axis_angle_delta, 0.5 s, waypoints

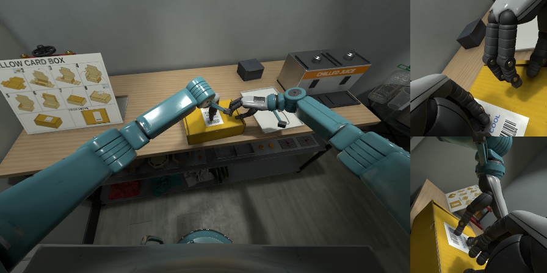R 601 -126 854, 13 51 -85, 20 82 53, 16, tips 15 32 124, 22 63 125, 4 64 126. L 609 -32 850, 2 -1 -100, -96 28 -2, 17, tips 16 -26 126, 21 -58 125, 4 -59 125. Base. Head 0 54. Camera 147 0 1330, 58 0 -81, 0 -100 0

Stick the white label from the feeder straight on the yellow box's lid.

right position: 0.0 -0.1 -0.6; rotation: -0.55 0.77 -0.32 0.2; gripper: 2.7; thumb: -0.2 -1.1 0.2; index: 0.0 -0.1 0.0
left position: 4.3 -0.8 -0.5; rotation: 0.07 -0.27 0.96 0.5; gripper: 0.5; thumb: -0.1 -1.3 -0.3; index: 0.0 0.0 0.0; middle: 0.0 0.0 0.0
base: 0.0 0.0 0.0
